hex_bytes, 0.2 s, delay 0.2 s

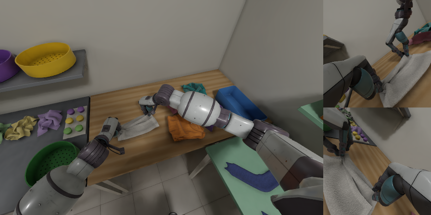R -93 660 486, -2 100 1, -80 -2 60, 0, tips 21 43 154, 30 63 155, 5 62 153. L -253 645 362, -4 91 41, 5 41 -91, 0, tips 22 -45 152, 30 -56 153, 5 -58 153. Base. Head -7 51. Camera 694, 0 78 63, 100 0 0

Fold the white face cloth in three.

8647387797507D4924FFF8008008008008008008008008008017F07E6797804838FFF800800800800800800800800800800800800800800
